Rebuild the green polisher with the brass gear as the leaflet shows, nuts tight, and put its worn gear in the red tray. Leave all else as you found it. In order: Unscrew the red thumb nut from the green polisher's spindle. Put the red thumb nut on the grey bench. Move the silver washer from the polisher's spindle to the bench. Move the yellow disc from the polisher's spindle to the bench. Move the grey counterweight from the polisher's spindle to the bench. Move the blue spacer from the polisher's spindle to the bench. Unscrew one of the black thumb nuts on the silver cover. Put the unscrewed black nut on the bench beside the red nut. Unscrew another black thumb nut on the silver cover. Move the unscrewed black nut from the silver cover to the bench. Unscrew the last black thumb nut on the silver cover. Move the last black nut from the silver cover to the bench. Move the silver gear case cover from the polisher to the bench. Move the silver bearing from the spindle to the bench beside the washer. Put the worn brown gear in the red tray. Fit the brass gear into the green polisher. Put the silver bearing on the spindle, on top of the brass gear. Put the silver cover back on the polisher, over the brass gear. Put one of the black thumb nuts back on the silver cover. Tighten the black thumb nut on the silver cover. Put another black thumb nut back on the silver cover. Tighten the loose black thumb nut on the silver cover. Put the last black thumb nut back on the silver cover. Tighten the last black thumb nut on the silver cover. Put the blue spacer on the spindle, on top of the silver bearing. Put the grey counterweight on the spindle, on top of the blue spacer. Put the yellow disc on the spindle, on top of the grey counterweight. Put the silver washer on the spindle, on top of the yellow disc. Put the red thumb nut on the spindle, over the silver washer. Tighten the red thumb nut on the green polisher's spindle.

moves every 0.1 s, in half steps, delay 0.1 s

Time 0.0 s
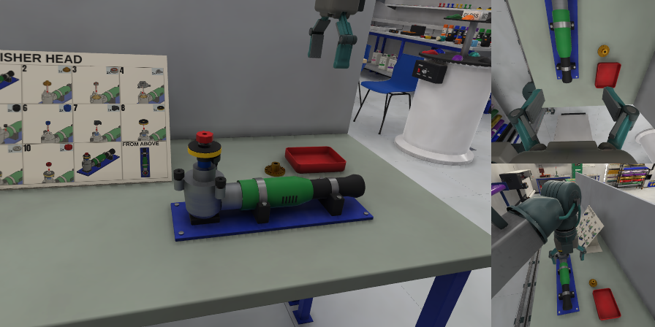C526 R537524418500600500475500597096e559473407

hold
B505500500
B516500500
B532500500
B546501500
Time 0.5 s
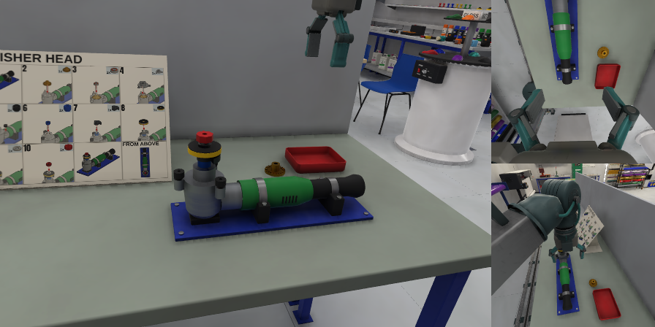C526 R534524418500600500475500597096e556473406

B555501500
B558500500
B556500500
B549501500
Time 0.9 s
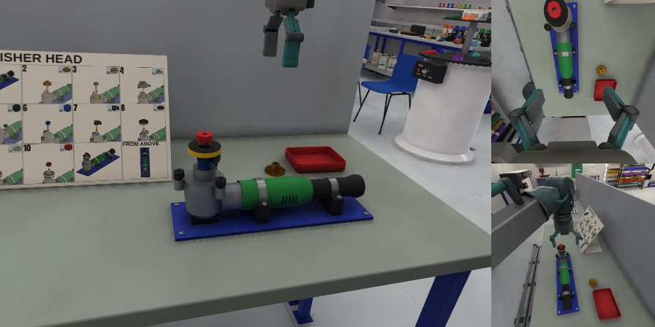C526 R511524411500600500475500597096e536473401

B537501500
B521500500
hold
hold
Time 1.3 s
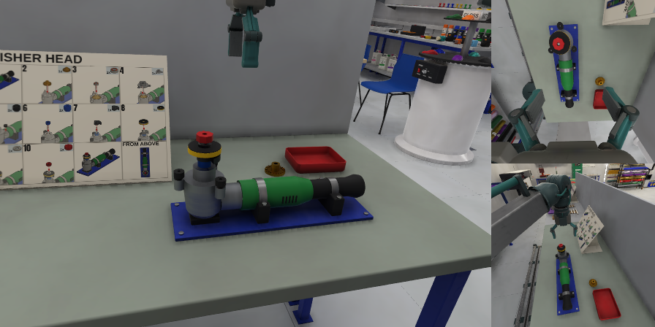C526 R498525408500600500475500597096e520473396

hold
hold
hold
hold
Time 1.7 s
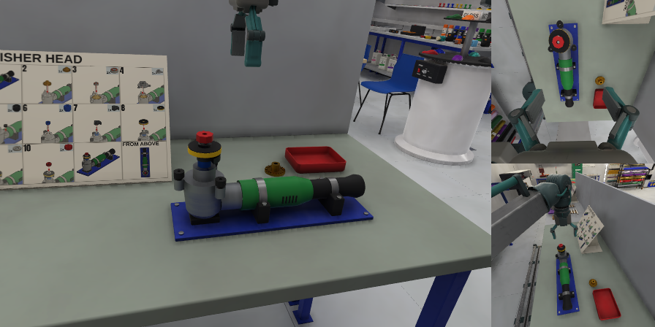C526 R499524408500600500475500597096e520473396

hold
R496504496500522500460
R490508493500546500460
R483512486500580500460
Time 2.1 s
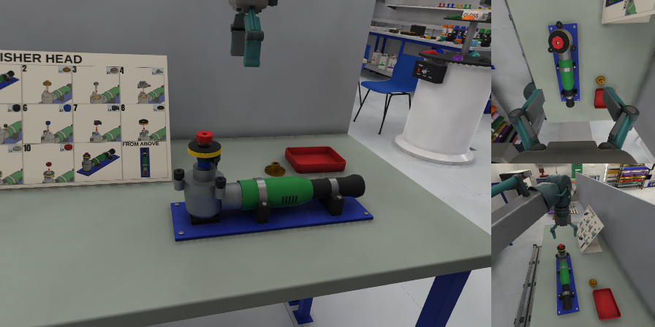C526 R498525408500600500484500599090e520473396

R478514483500606500460
R475518480500624500467
R473520478500634500500
R472520477500638500500
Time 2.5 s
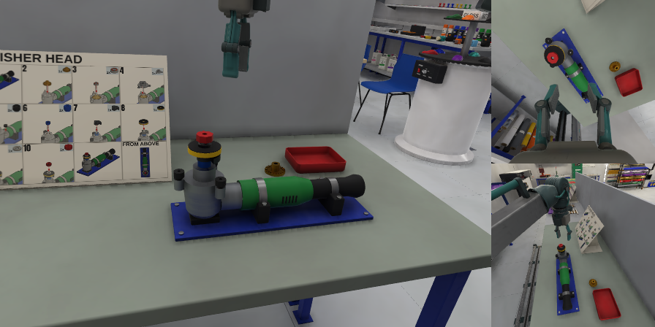C526 R495527405500600500535500594046e517475394

R472520477500638500500
R472520477500638500500
R472518477500638500500
R472518477500638500500
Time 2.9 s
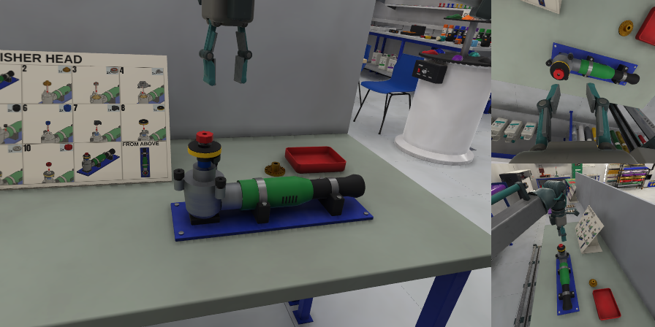C526 R490530401500600500594500535046e512478390

R472518477500638500500
R472520477500638500500
R472522477500636500500
R475532480501626501500
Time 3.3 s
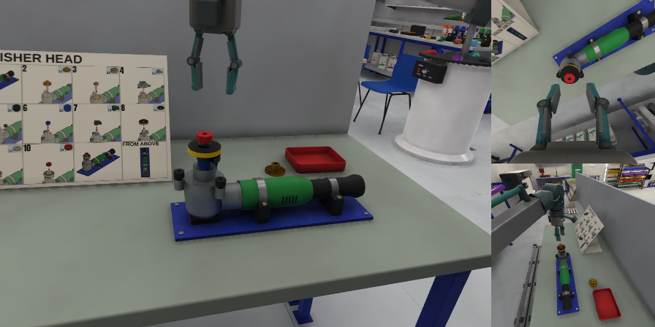C526 R486533398501600500595499470046e509480388

R480542483501608501500
R486548488501574501500
R493544493499544501500
R496530496
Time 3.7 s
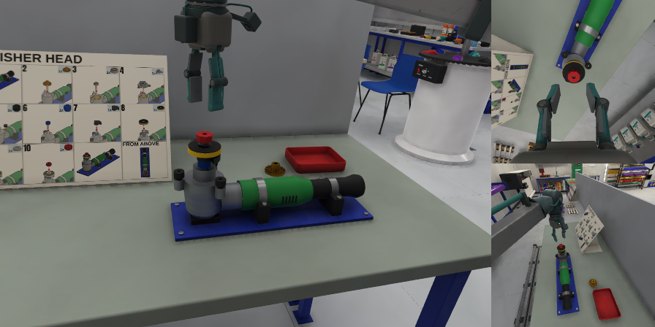C526 R483539395500600500565500424046e506485385

hold
hold
R500502500
hold
hold
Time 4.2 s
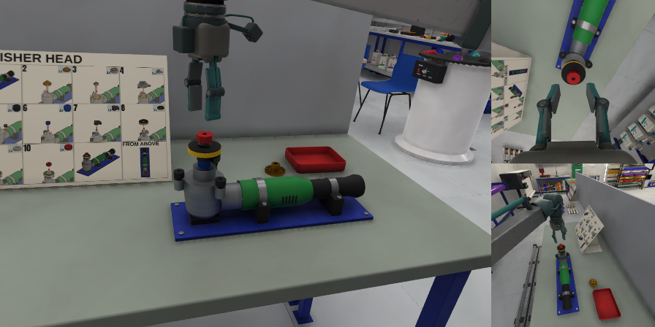C526 R483542395500600500561500421046e506489385

hold
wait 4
R500504500500520500492
R503510500500544500500
R503518500500576500500
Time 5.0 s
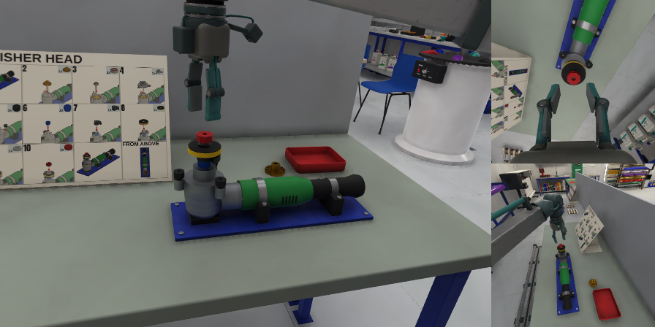C526 R483542395500600500557500418046e506489385

R503524500500598500500
R503524500500602500500
R503526500500592500500
R503530500500566500500
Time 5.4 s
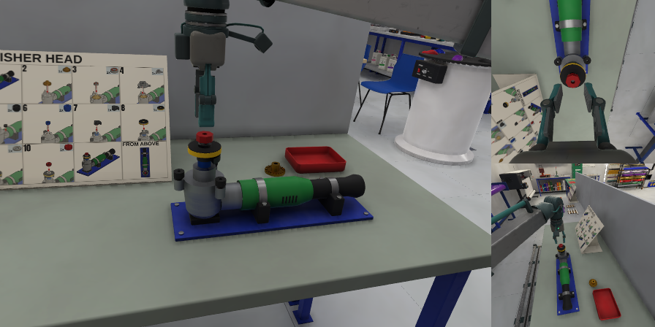C526 R483545395500600500518500402038e506492385

R501536501500542500500
R500538500
R500536500
R500524500
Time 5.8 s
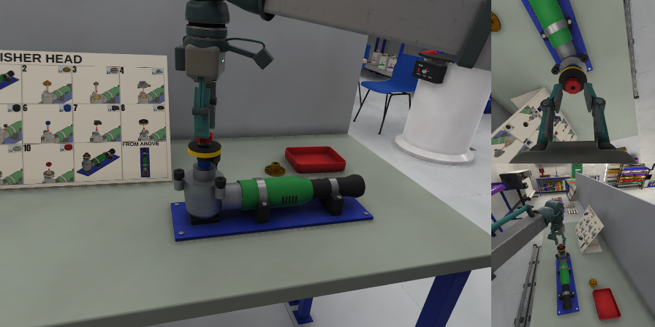C526 R484551395500600500488500401038e507496385

hold
hold
hold
hold
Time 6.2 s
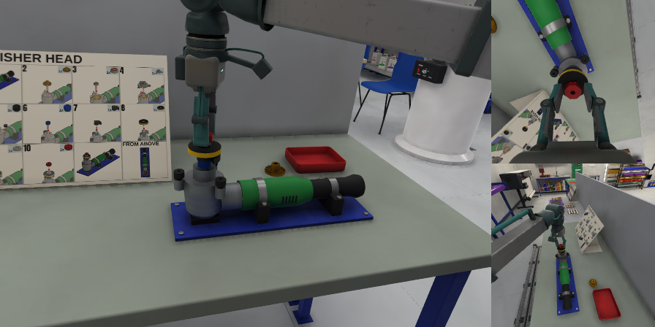C526 R484554395500600500487500401038e507499385

R500500500500500500462
hold
hold
hold
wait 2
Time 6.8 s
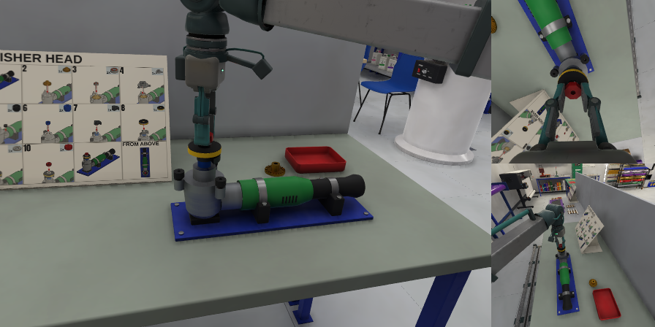C526 R484554395500600500487500401027e507499385

hold
hold
R500500500500474500500
R500500500500426500500
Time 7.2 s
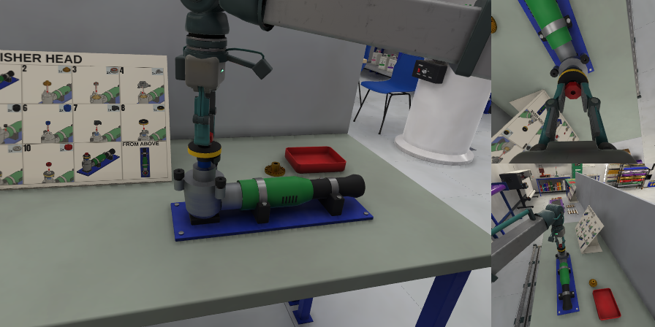C526 R484554395500600500487500401027e507499385

R500500500500380500500
R500500500500352500500
R500500500500342500500
R500500500500340500500
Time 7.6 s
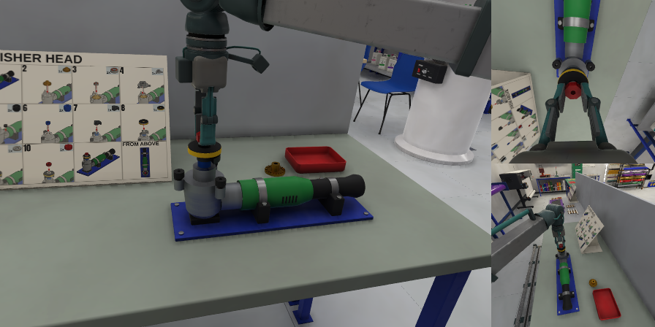C526 R484554395500600500546500411027e507499385

R500500500500340500500
R500500500501338501500
R500500500501338501500
R500500500501338501500
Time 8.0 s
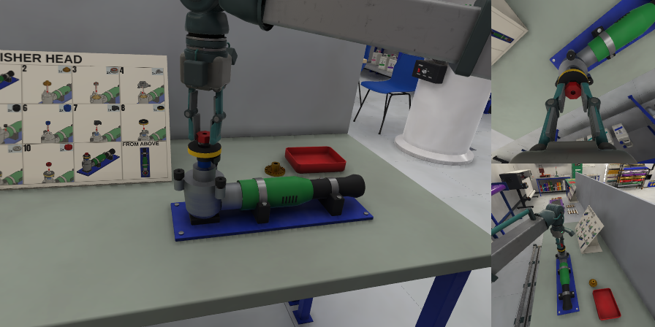C526 R484554395500600500598500479027e507499385

R500500500501338501500
R500500500501338501500
R500500500501338501500
R500500500501340501500
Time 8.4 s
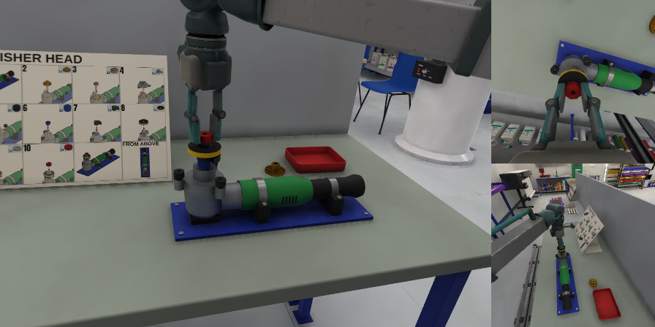C526 R484554395500600500578500562027e506499385

R500500500500340500500
R500500500500338500500
R499500499500338500500
R499500499500338500500
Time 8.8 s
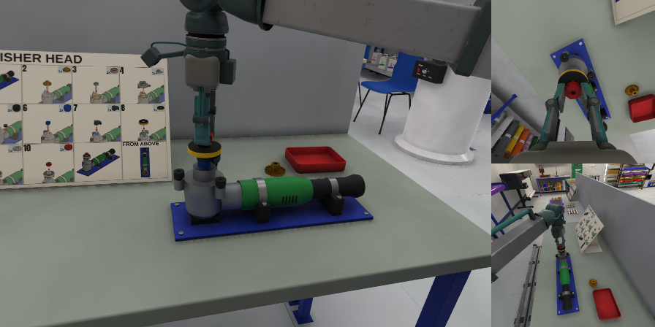C526 R484554395500600500502500600027e506499385

R499500499500340500500
R500500500500338500500
R500500500500338500500
R500500500500338500500
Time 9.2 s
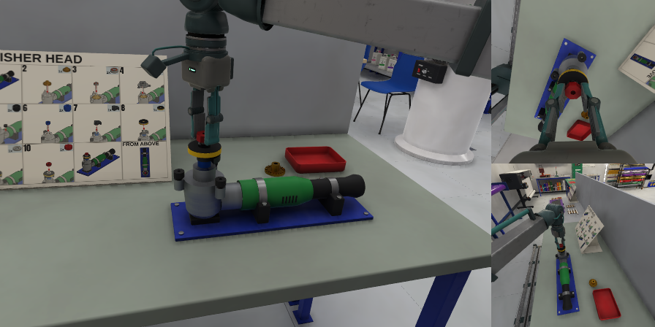C526 R484553395500600500417500556027e506499385

R500500500500338500500
R499500499500338500500
R499500499500338500500
R499500499500340500500
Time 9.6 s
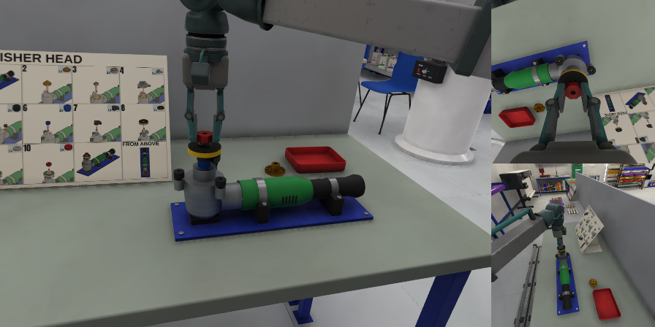C526 R484553395500600500402500482027e507499385

R500500500500364500500
R500500500500406500500
R500500500500448500510
R500500500500478500509
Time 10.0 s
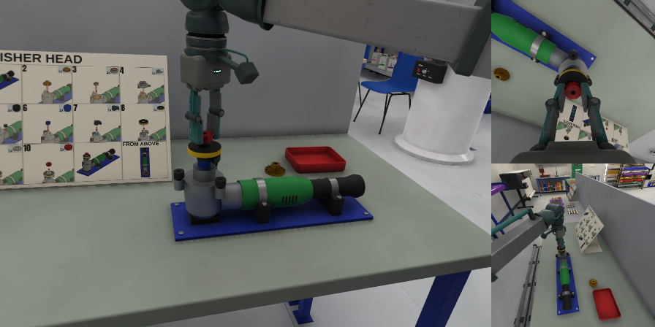C526 R484553395500600500436500423027e507499385

hold
hold
hold
hold
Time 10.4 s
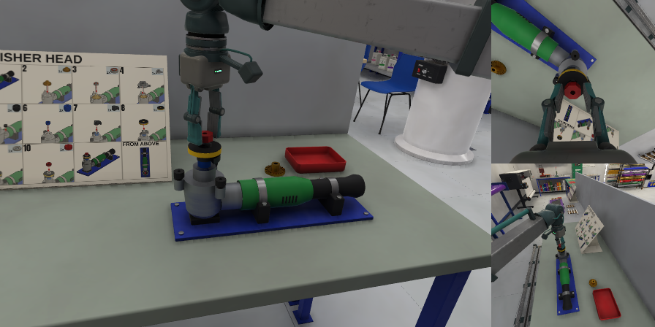C526 R484553395500600500440500420036e507499385

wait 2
R500500500500546500500
R500500500500592500500
R500500500500632500500
R500500500500646500500
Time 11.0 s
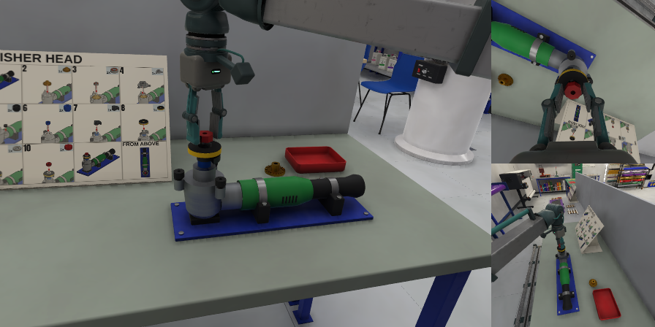C526 R484553395500600500421500439036e507499385

R500500500500652500500
R500500500500654500500
R500500500500654500500
R500500500500654500500
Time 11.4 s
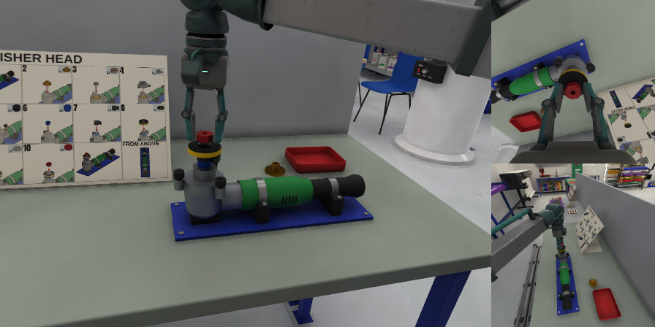C526 R484553395500600500404500527036e507499385

R500500500499654501500
R500500500499654501500
R500500500500654500500
R500500500500652500500
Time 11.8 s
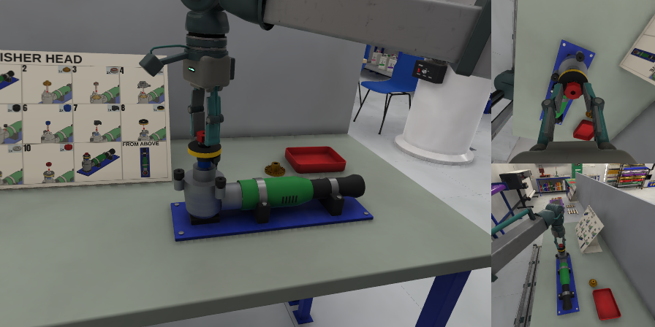C526 R484553395499600500447500585036e507499385

R500500500500652500500
R500502500500654500500
R500500500500654500500
R500500500499654501500
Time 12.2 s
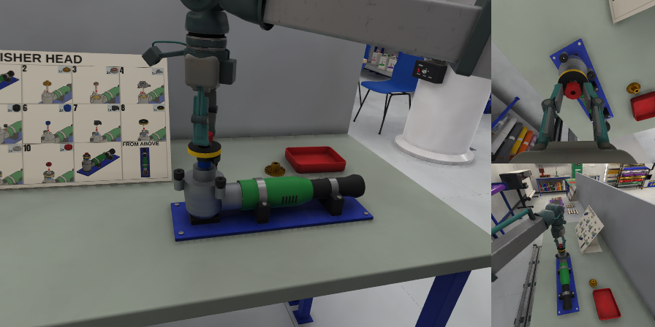C526 R484553395500600500528500596036e507499385

R500500500499654501500
R500500500499654501500
R500500500500654500500
R500500500499654499500
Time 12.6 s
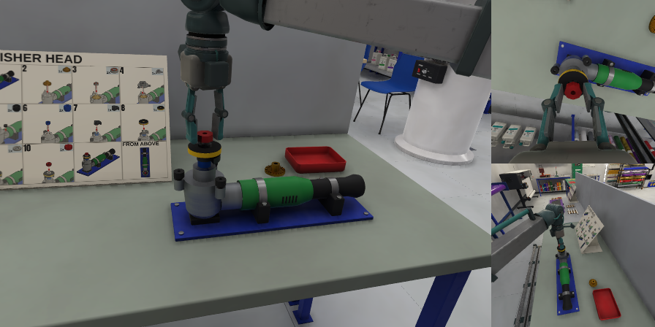C526 R484553395499600500594500533036e507499385

R500500500500652500500
R500500500500652500500
R500500500500654500500
R500500500500654500500
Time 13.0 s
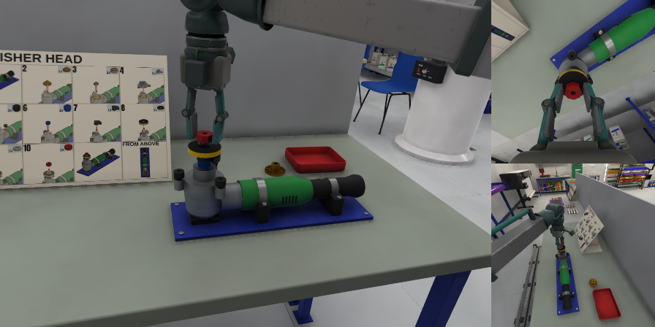C526 R484553395500600500588500452036e507499385

R500500500499654501500
R500500500500646500500
R500500500500612500500
R500500500500570500489
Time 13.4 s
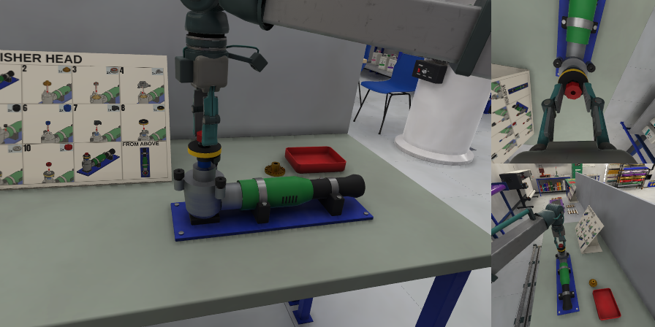C526 R484553395500600500535500406036e507499385

hold
hold
R500500500500504500500
hold
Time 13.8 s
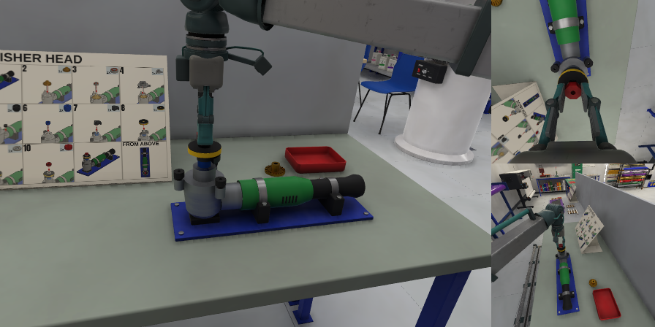C526 R484553395500600500514500401027e507499385

R500500500500500500496
hold
hold
R500500500500450500500
